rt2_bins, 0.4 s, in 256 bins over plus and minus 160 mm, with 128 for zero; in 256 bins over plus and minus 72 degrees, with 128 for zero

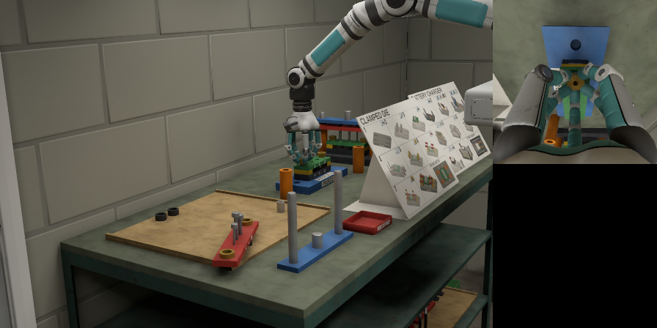R 740 -62 97, 0 -1 -100, 62 -78 1, 18, tips 0 -21 147, 21 -9 147, 10 14 144, -8 11 145, -14 -1 144. Base. Camera -247 1588 544, 58 -78 -23, -81 -58 -4

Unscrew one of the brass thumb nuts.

0 128 128 128 128 128 128 247 127 114 136 147 119 141 129 139 133 127 132 130 116 136 135 128 128 128
